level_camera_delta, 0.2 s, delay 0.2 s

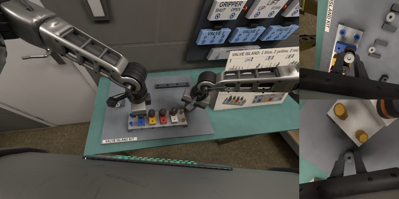R 210 482 253, 0 100 0, -91 0 43, 24. L -41 400 193, 0 100 0, -15 0 99, 24. Base. Head 4 57. Camera 1329, 0 84 54, 100 0 0

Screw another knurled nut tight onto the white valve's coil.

R500500500500500500477 L500500500500512500476 B500500500
